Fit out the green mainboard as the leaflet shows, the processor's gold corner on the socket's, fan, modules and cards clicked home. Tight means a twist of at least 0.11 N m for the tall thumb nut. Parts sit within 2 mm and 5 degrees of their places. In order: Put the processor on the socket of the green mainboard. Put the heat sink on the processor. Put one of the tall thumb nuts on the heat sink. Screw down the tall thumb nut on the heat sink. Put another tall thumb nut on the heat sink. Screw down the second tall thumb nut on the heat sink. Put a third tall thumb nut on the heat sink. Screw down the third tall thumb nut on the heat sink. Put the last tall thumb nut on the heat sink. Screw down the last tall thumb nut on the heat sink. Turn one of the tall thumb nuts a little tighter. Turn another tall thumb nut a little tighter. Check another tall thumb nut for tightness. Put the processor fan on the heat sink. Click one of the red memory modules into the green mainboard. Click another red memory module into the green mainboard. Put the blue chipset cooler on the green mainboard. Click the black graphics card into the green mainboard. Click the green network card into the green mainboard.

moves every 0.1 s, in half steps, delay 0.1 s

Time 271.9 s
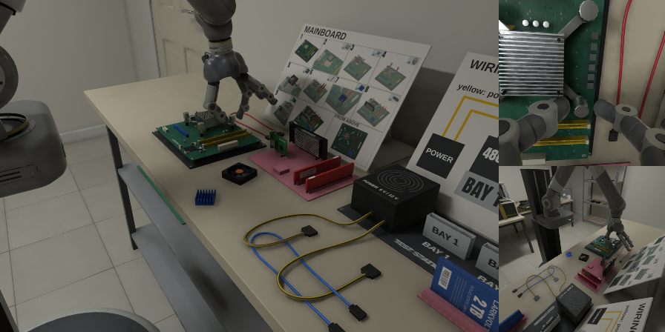C528 R485594497510599507580488559025t500475676i530622659m500523678r470622659e423459443

R502498499500406500500
R502500499501406502500
R502500499501416502500t500505500m500496500
R502500499501452502500
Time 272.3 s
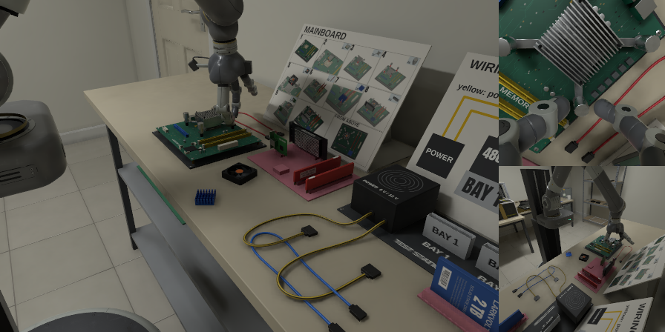C528 R485593497503599512520488597025t500475676i530625657m500523678r470625657e432459435

R500500500500486500500t500505500m500495500
Rt500505500m500495500
Rt500505500m500495500
Rt500505500m500495500
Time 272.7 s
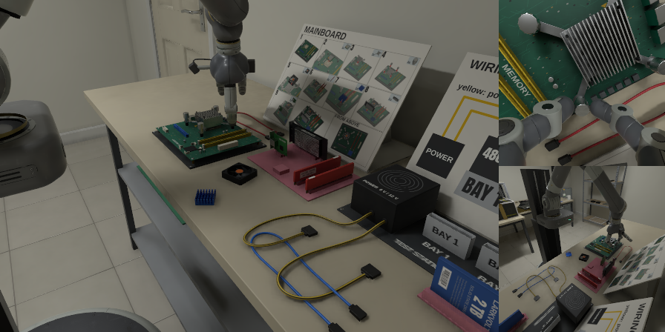C528 R485593497500599512498488599016t500480676i530625657m500519678r470625657e435460433

Rt500501500m500499500
Rt500512495i500497503m500482492r500498502
Rt500522489i500493506m500466482r500494505
Rt500529484i500493506m500458474r500491508
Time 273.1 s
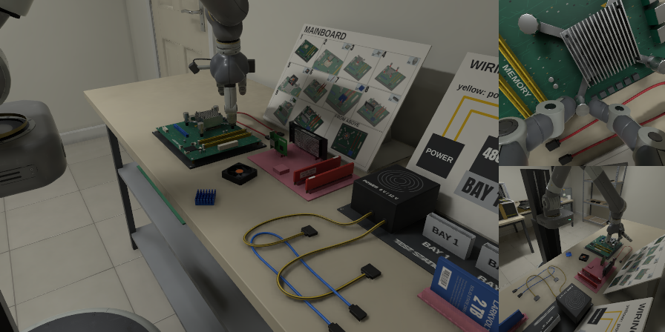C528 R485593496500599512499488599011t500482676i530624658m500516678r470624658e435460433

Rt500528485i500492506m500459475r500491507
Rt500528485i500492506m500458475r500492506
R500498500500504500500i500492506r500492506
R500498500500522500500i500492505r500492505
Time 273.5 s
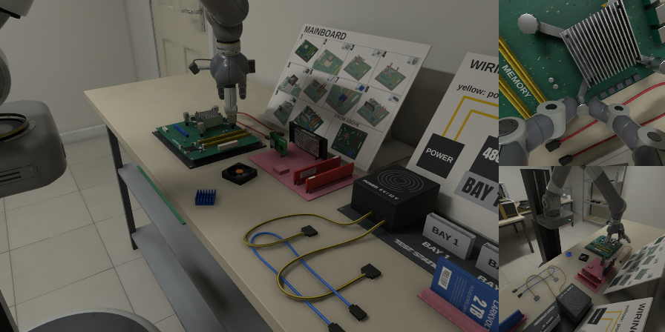C528 R485594496500599512499488599009t500483675i530614666m500515677r470613666e435460433

R500498500500540500500i500492505r500492505
R498498501500546500500i500492505r500495503
R498498501502548499500i500492505r500494503
R498498501502548499500
